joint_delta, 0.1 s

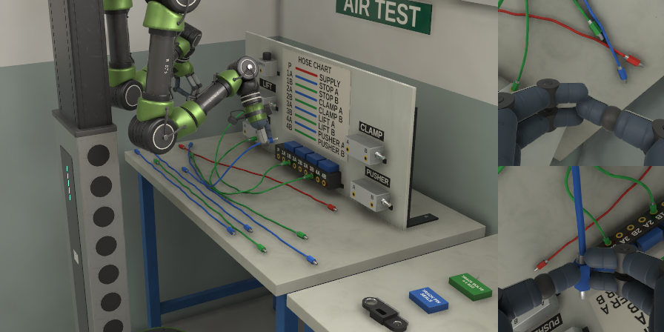R joints -15 -19 134 -28 -114 -55, 382 -181 1056, 42 18 -89, 36 87 34, 3, tips 0 -9 127, 12 11 131, -12 12 132. L joints 24 -7 127 -30 -114 -98, 374 371 1061, 18 -16 -97, -45 87 -23, 0, tips 0 5 128, 12 -3 130, -12 -4 130. Torso joints 791. Base. Camera -658 -2025 1776, 44 83 -35, 88 -47 -1

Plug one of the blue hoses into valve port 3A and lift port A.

R495505497497499492497t500514490i500486491m500483490 L497502499502500493500t500488490i500511493m500511493 B500500500
